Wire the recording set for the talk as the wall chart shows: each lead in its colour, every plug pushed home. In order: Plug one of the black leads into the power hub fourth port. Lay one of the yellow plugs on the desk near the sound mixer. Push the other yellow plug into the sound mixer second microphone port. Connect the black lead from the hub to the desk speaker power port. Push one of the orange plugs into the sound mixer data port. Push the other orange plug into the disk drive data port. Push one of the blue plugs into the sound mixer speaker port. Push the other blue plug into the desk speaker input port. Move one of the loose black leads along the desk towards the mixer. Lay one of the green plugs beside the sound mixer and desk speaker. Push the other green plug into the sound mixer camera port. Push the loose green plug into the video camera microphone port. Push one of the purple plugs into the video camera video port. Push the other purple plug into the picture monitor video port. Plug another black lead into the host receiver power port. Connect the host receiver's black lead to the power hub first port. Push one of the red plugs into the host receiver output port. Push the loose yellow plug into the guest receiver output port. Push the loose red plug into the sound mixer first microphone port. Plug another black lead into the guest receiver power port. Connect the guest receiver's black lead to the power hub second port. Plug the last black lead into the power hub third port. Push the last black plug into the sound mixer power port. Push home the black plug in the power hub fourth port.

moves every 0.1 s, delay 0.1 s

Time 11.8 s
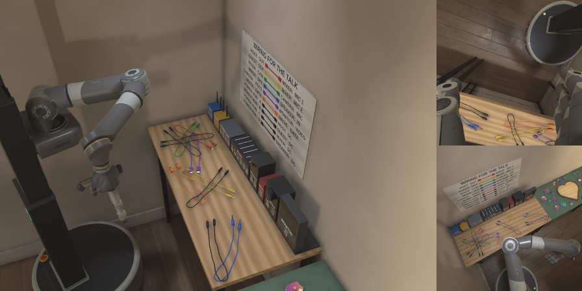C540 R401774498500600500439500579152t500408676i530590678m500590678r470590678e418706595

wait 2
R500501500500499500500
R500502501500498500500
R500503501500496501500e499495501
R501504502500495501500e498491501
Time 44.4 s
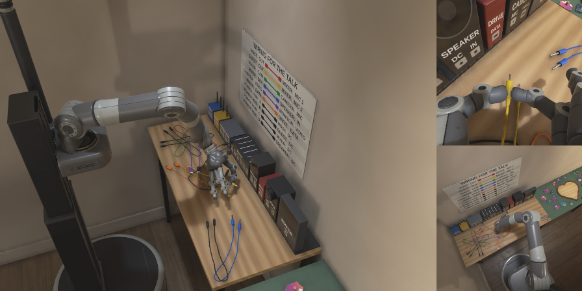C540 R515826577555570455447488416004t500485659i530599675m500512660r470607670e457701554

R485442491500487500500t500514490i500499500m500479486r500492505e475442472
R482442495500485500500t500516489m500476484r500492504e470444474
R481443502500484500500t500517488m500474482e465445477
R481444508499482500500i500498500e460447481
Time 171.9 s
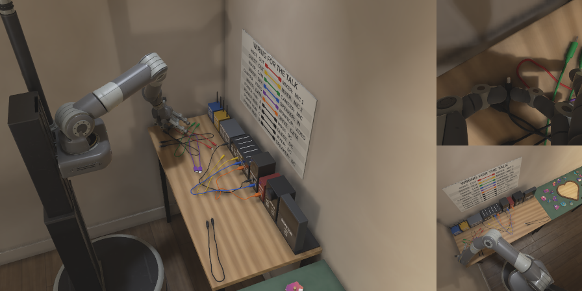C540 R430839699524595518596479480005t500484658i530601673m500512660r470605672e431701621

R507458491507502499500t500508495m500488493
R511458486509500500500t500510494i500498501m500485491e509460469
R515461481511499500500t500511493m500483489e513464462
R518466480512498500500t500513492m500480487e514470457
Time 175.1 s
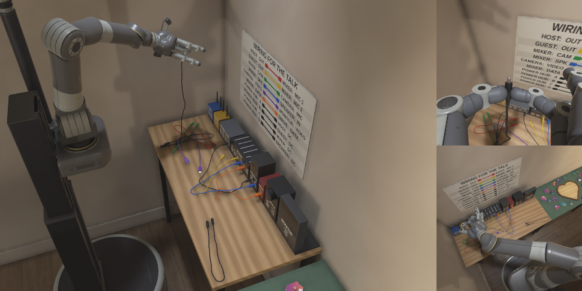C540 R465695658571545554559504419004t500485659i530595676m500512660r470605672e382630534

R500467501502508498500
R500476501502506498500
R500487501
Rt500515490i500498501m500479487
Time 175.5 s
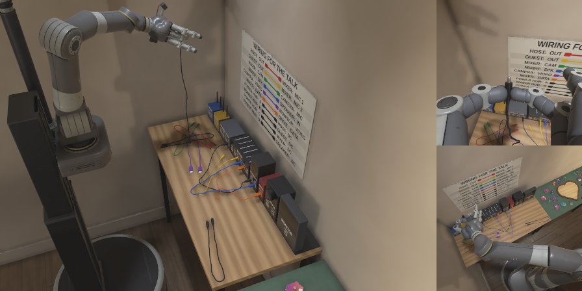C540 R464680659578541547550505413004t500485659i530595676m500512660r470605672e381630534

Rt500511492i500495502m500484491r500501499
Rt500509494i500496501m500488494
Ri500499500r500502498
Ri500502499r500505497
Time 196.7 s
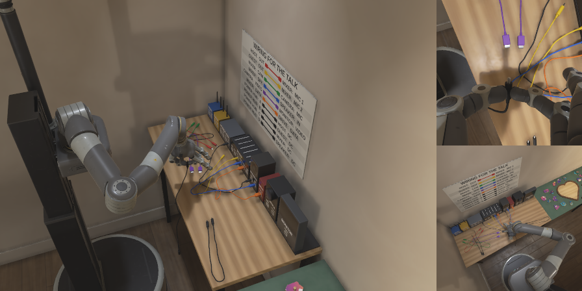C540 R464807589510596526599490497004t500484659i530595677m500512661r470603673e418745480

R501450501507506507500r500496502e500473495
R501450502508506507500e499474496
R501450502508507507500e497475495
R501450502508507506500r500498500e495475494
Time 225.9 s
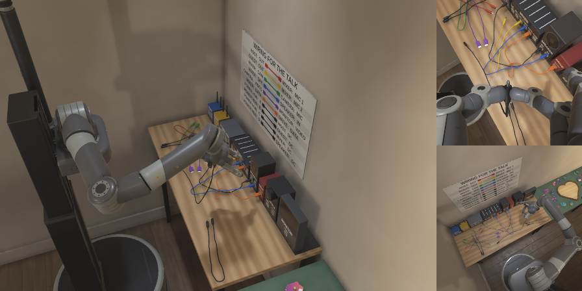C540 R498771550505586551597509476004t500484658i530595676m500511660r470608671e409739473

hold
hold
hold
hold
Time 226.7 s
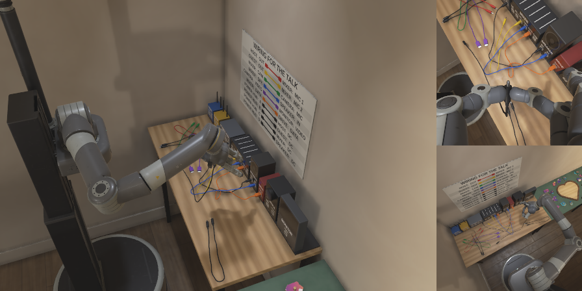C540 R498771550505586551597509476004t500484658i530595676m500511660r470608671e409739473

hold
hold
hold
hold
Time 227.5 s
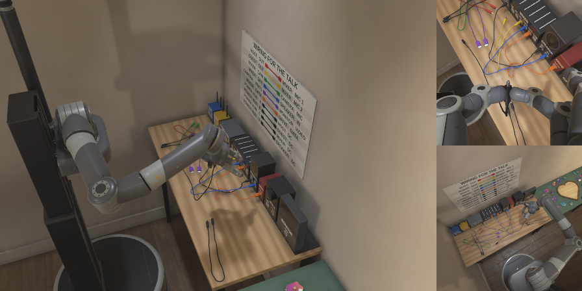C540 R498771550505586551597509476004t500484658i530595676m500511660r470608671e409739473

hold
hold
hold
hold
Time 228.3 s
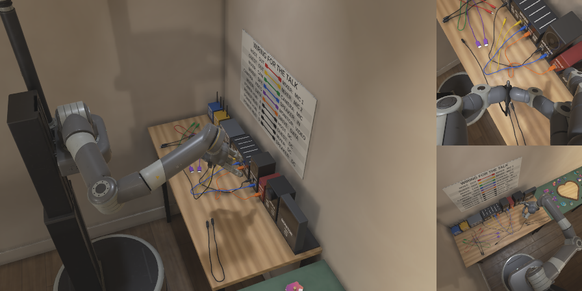C540 R498771550505586551597509476004t500484658i530595676m500511660r470608671e409739473

hold
hold
hold
hold
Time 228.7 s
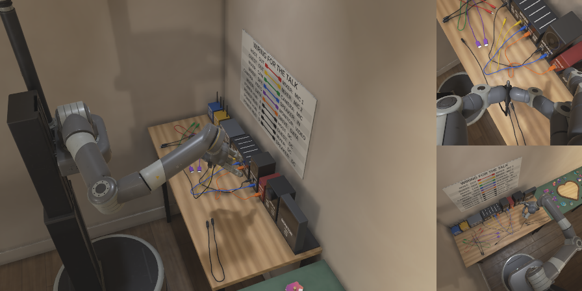C540 R498771550505586551597509476004t500484658i530595676m500511660r470608671e409739473

hold
hold
hold
hold
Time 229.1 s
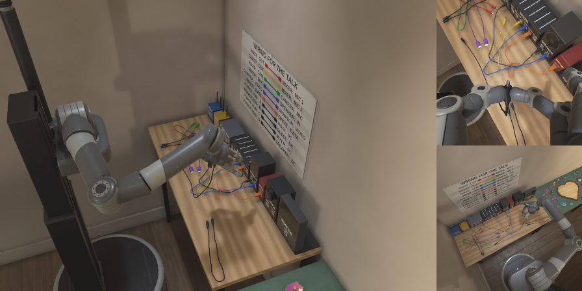C540 R498771550505586551597509476004t500484658i530595676m500511660r470608671e409739473

hold
hold
hold
hold
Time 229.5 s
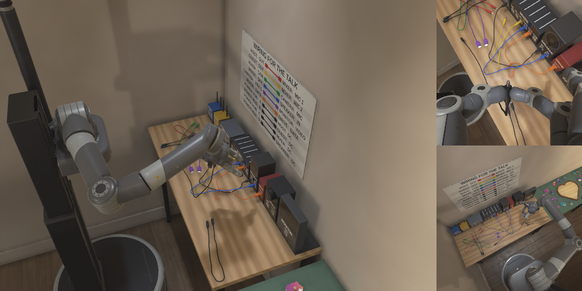C540 R498771550505586551597509476004t500484658i530595676m500511660r470608671e409739473

hold
hold
hold
hold
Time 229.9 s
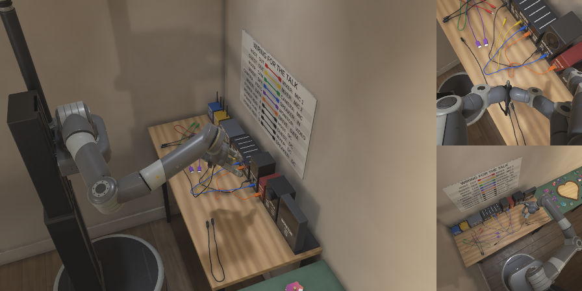C540 R498771550505586551597509476004t500484658i530595676m500511660r470608671e409739473

hold
hold
hold
hold
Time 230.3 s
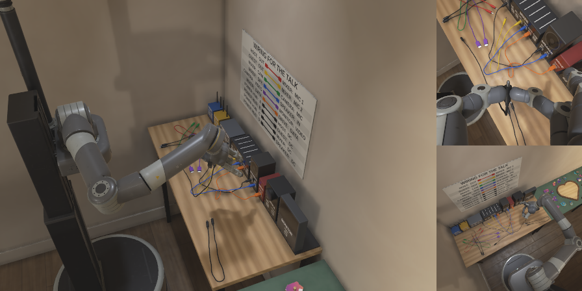C540 R498771550505586551597509476004t500484658i530595676m500511660r470608671e409739473

hold
hold
hold
hold
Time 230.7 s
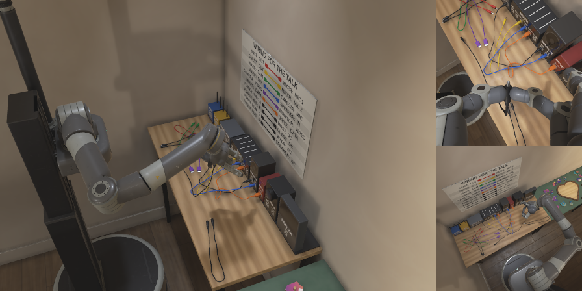C540 R498771550505586551597509476004t500484658i530595676m500511660r470608671e409739473

hold
Rt500517490m500473481
hold
hold
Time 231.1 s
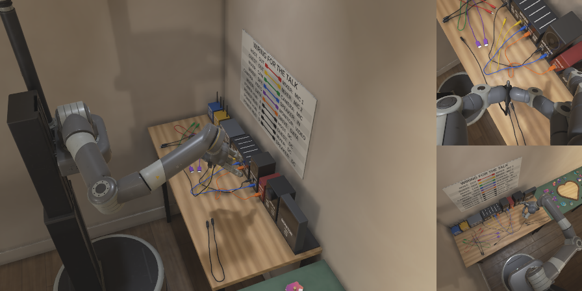C540 R498771550505586551597509476004t500484658i530595676m500511660r470608671e409739473

hold
hold
hold
hold
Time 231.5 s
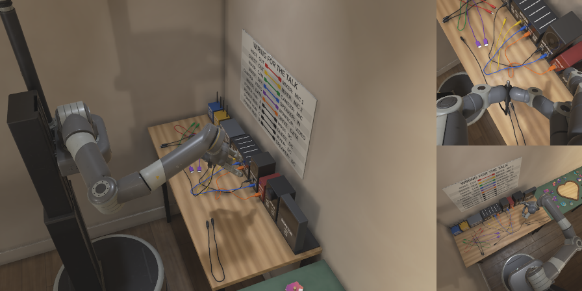C540 R498771550505586551597509476003t500484659i530595676m500511661r470608671e409739473

hold
hold
hold
hold
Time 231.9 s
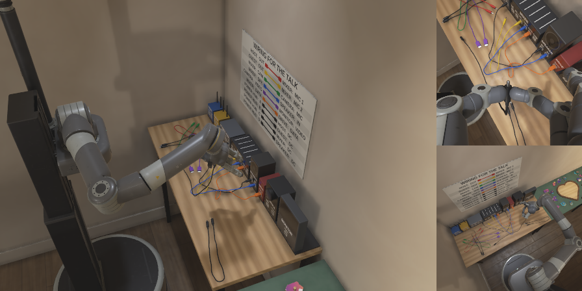C540 R498771550505586551597509476003t500484659i530595676m500511661r470608671e409739473

hold
hold
hold
hold
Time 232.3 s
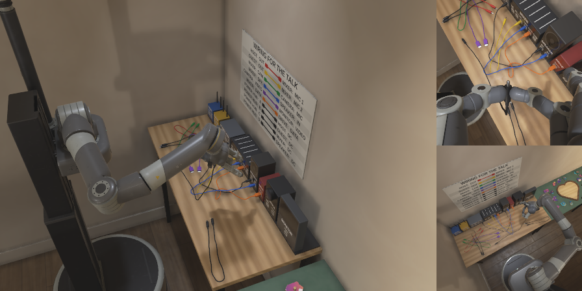C540 R498771550505586551597509476003t500484659i530595676m500511661r470608671e409739473

hold
R501509499498499500500
R502519497496498500500
R503528495494498501500
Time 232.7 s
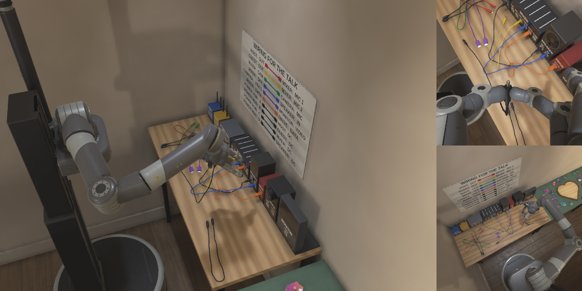C540 R498773550505586550597509477003t500484659i530595676m500511661r470608671e409739473

R502535494492497502500e507508506
R500540497490496501500e507511507
R496543502489496501500e507511507
R490542509488496501500e507509507
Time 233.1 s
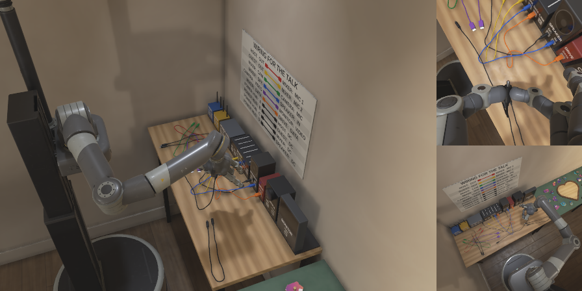C540 R499788548501591540598508480003t500484659i530595676m500511661r470608671e412743476

R484539515488496501500e507508507
R480535520489497501500e507507507
R477532524490497501500e509505508
R475529527491496500500e509505508
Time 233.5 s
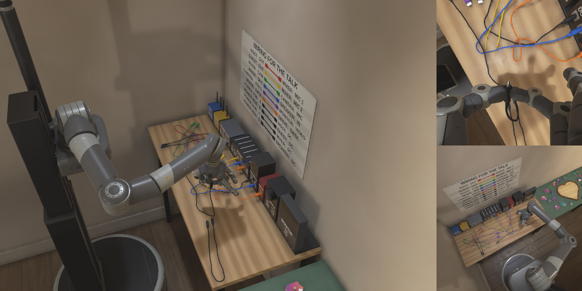C540 R492806553497597524599507485003t500484659i530595676m500511661r470608671e415747479

R475526529492496499500e510506509
R474524531493496499500e510507510
R473522531494496498500e510508511
R473520532496496498500e509510511
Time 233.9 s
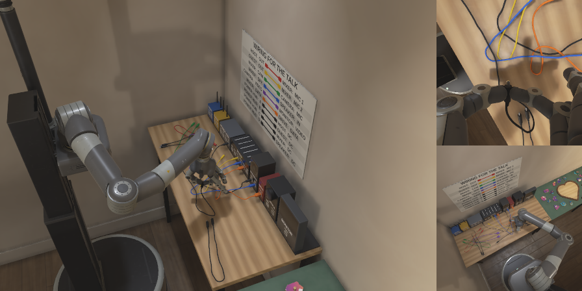C540 R481818566497599511599505490003t500484659i530595676m500511661r470608671e419750483

R473519533497496497500e509511512
R472518534498496497500e509512513
R472516534498496497500e510513515
R474515532499496497500e510512516
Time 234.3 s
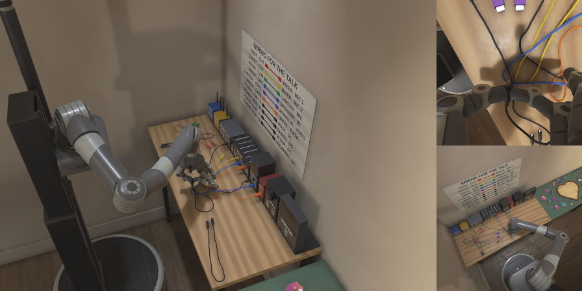C540 R469827580501600506600500496003t500484659i530595676m500511661r470608671e423755488

R477514529499496497500e514501514
R481511523499497497500e517491512
R486507516500498498500e512493509
R492504508e504499505
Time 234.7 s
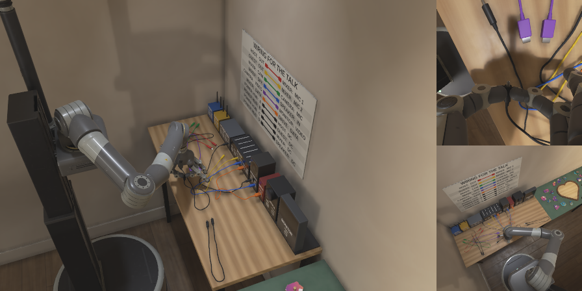C540 R459833593505600503600495501003t500484659i530595676m500511661r470608671e430755495

R498501502e500501501
R500500500500500500500e499502500
Re499502500
hold
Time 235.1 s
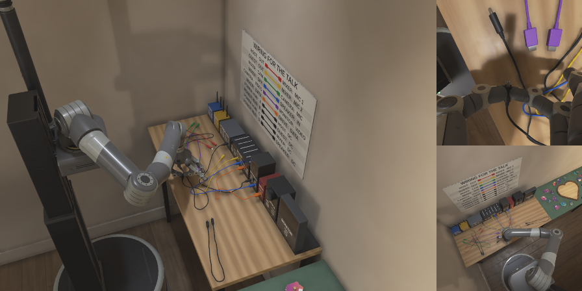C540 R457834595506600504600494502003t500484659i530595676m500511661r470608671e431755497

R500501500
R498507505500499501500
R495513511500498501500e508500509
R493515513500498500500e512494511
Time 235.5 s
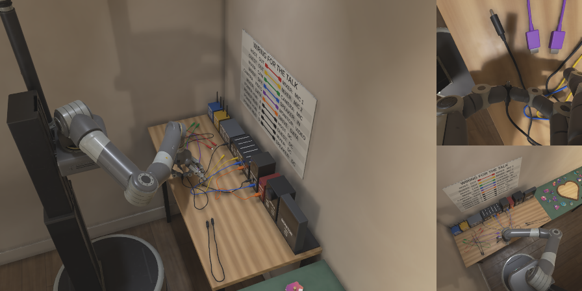C540 R456836596505600504600495503003t500484659i530595676m500511661r470608671e431756497

R494515512500498500500e509498510
R496512507
R499509502t500518488m500473481
R499506500501499500500t500513491i500506497m500481486r500504497
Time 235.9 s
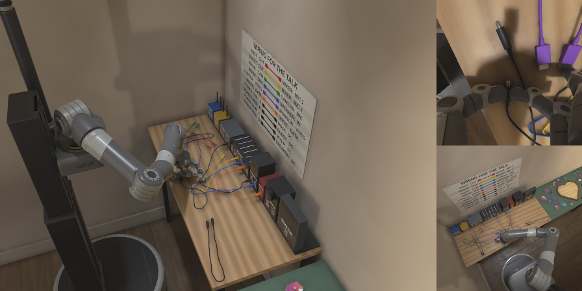C540 R454842600506600503600494505003t500484659i530595676m500511661r470609670e435756502

R500504500t500503497i500513493m500496495r500505496
Rt500495499i500521488m500507499r500513490
Rt500494499i500522486m500509499r500514489
Rt500493500i500515488m500509500r500514488
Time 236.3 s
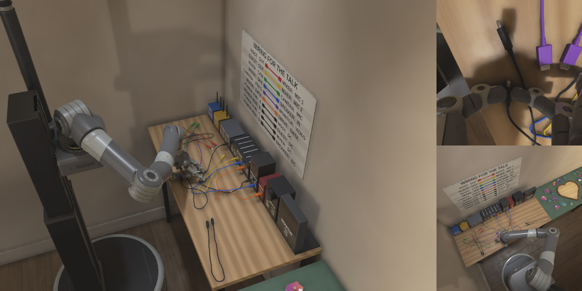C540 R454843600507600504600493506008t500483658i530613667m500514659r470615665e435756502

Rt500497500m500504501
Ri500505496r500503497
Ri500503497
Rm500499500
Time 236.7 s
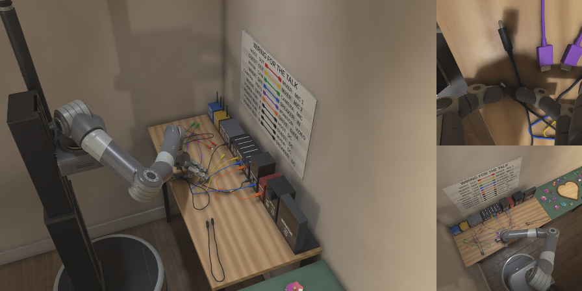C540 R454843600505600504600495506018t500478657i530620661m500520660r470625656e435757502

Ri500505496
hold
hold
Ri500505496
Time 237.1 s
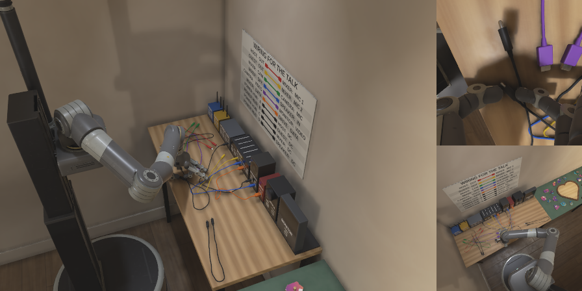C540 R454843600505600504600495506018t500478658i530622660m500519660r470625656e435757502

R500497502
R500487506500501500500i500502498e506494503
R499478514502502500500e508492505
R499475528506505500500e508497508
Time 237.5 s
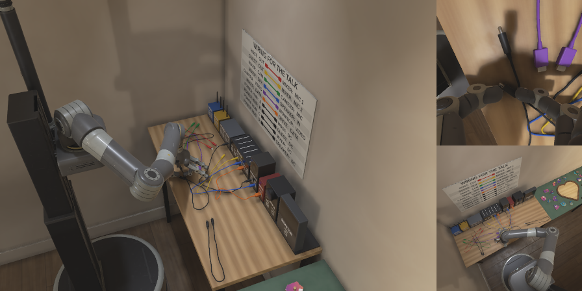C540 R454839603505600505600495505018t500478658i530625657m500519660r470625656e436755502

R500476540510509499500m500499500e511496513
R500480548512510498500t500505498i500497503m500492496r500496503e515492518
R500484552513510497500t500501500i500499500m500499500r500500501e516493522
R499488555514511497500t500506498i500497503m500491496r500497503e516495525
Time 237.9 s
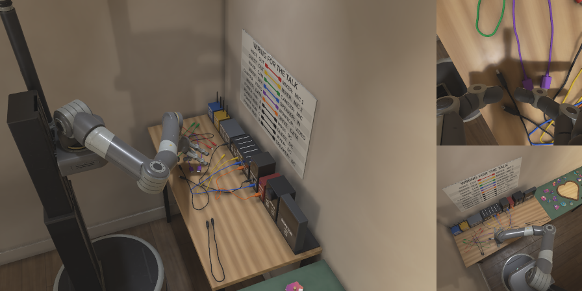C540 R454829621509598519599493491012t500480657i530624657m500515658r470623658e441752509

R499491555514511497500t500499500i500501499m500501501r500502499e517492528
R499493555513510496500t500504498i500501499m500493497r500497503e514500531
R499496556513510495500t500499502i500504497m500504503r500501499e513502534
R499498557513510494500e510509537
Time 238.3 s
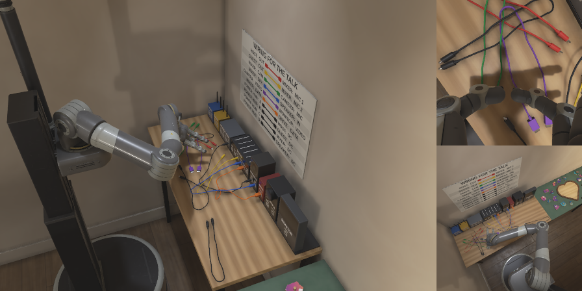C540 R453826646517592535596492473006t500482656i530622660m500511657r470623659e449750522

R499499556513510493500e506515539
R499501556513510493500e505513543
R500503556512510493500m500501500r500501499e503513547
R500506556512510492500e500513550
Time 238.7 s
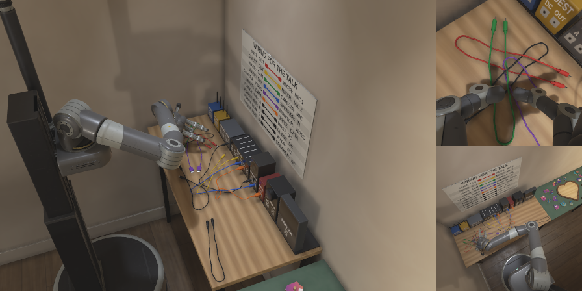C540 R454825675534582547589489455012t500481658i530625657m500516660r470624657e453754547

R500508554512510492500e496515551
R501511550510509492500e494512551
R503514542508507493500e491513543
R504516531506504495500e491511530
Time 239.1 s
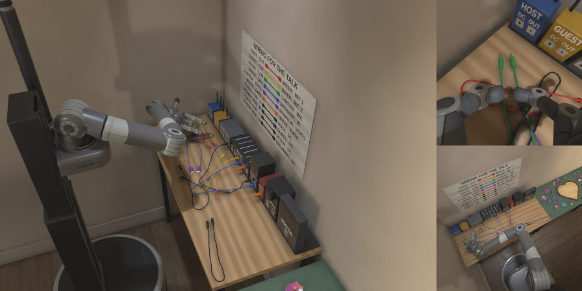C540 R454829695547571552582488443012t500481658i530625657m500516660r470625657e452758565

R503514519e495503521
R503508508e499498510
hold
hold
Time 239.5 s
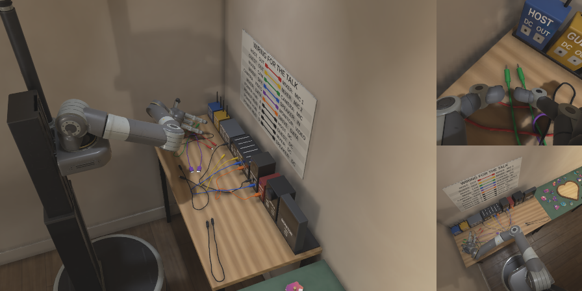C540 R455834702550568553580488441012t500481658i530625657m500516660r470625657e450760575

hold
hold
R506505507500501499500
R512511514500502499500
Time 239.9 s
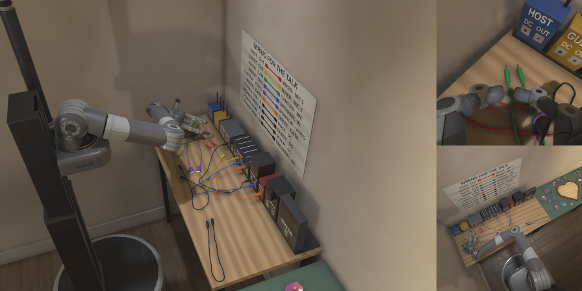C540 R456834703550568554580487441012t500481658i530625657m500516660r470625657e450760574

R512516515
R508517510500501500500
R504514504
R501510502e499499507
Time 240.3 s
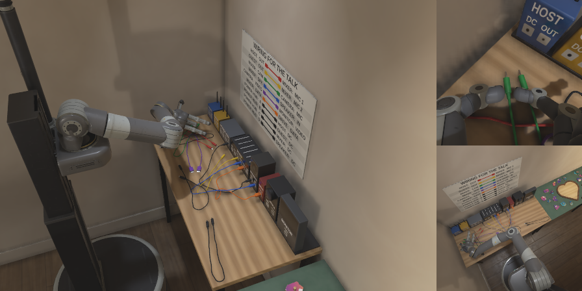C540 R460841708552568552578487439012t500481658i530625657m500516660r470625657e448761581

R501506501e502493506
R501503500e502492505
R500502499e501495503
Re500499502
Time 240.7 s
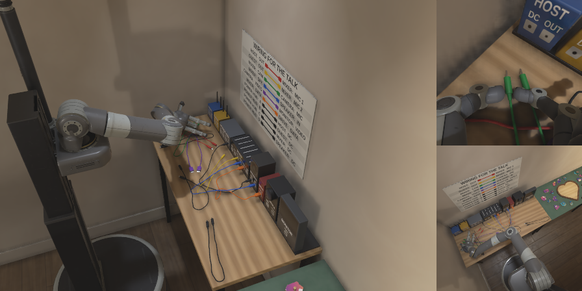C540 R461843709552567552578487439012t500481658i530625657m500516660r470625657e448759583

hold
Rt500505500m500496500
Rm500495500
Rt500505500m500495500
